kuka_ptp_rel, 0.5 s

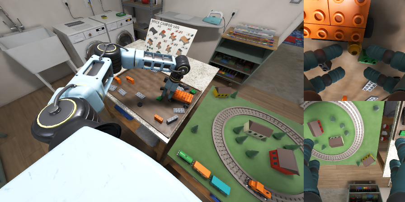R joints 131 6 -119 29 -50 116 111, 546 -165 1301, 0 0 -100, 0 100 0, 112, tips 19 -66 131, 19 66 131, -19 66 131, -19 -66 131. L joints 89 46 -99 94 -96 90 -114, 491 247 926, -5 18 -98, -96 -29 0, 27, tips 19 21 109, 19 -22 109, -19 -21 109, -19 21 109. Torso joints 715. Base. Head 40 53. Camera 111 49 1407, 46 39 -80, 64 -76 0

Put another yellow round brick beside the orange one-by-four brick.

R: PTP_REL {A1 -0.10, A2 -0.15, A3 -0.02, A4 -0.30, A5 -0.03, A6 0.07, A7 -0.12}
L: PTP_REL {A1 2.96, A2 -1.00, A3 2.52, A4 -8.77, A5 5.41, A6 7.45, A7 11.15}
L: GRIP(26.5)
